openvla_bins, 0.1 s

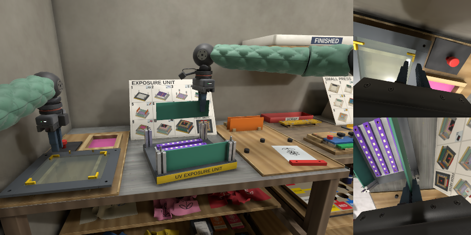R 104 -38 791, -1 96 27, -31 -26 91, 3. L -413 100 664, -1 96 28, -17 -27 95, 20. Base. Camera 353, 0 -96 -28

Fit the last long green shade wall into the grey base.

124 132 129 128 128 128 1 128 128 128 128 128 128 47 128 128 128
